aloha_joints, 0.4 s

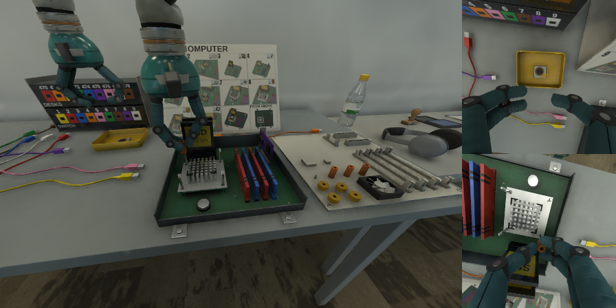R joints 101 24 -85 76 93 -79 -32, 485 44 88, 1 0 -100, -25 97 0, 2, tips 0 -10 146, 12 9 147, -12 8 146. L joints 91 46 -70 52 -94 84 -62, 647 263 126, 9 1 -100, 6 -100 -1, 33, tips 0 26 130, 12 -24 131, -12 -25 131. Torso joints 467. Base. Head -8 33. Camera 196 -13 235, 83 -12 -54, -14 -99 0
[1.591, 0.802, -1.224, 0.901, -1.640, 1.471, -1.077, 0.26, 0.000, 0.026, 0.130, 0.012, -0.024, 0.131, -0.012, -0.025, 0.131, 1.770, 0.424, -1.481, 1.333, 1.625, -1.373, -0.559, 0.01, 0.000, -0.010, 0.146, 0.012, 0.009, 0.147, -0.012, 0.008, 0.146, 0.467, 0.000, 0.000, 0.000, -0.141, 0.575]

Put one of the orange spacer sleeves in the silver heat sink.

[1.591, 0.802, -1.224, 0.899, -1.640, 1.471, -1.078, 0.26, 0.000, 0.026, 0.130, 0.012, -0.024, 0.131, -0.012, -0.024, 0.131, 1.755, 0.417, -1.487, 1.325, 1.612, -1.362, -0.562, 0.00, 0.000, -0.009, 0.146, 0.012, 0.008, 0.146, -0.012, 0.007, 0.146, 0.467, 0.000, 0.000, 0.000, -0.141, 0.574]
